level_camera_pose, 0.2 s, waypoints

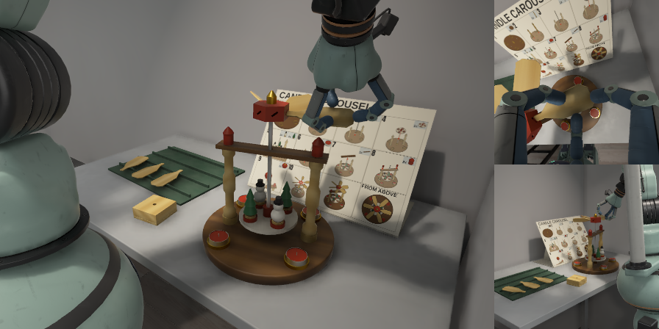R 147 129 488, 17 84 51, 18 49 -86, 37, tips 0 -26 131, 26 15 133, -21 12 130. Base. Camera 399, 0 40 92, 100 -1 0
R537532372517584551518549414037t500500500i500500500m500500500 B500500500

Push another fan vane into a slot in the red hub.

R536532372507585552514551415022i494497497 B499500500
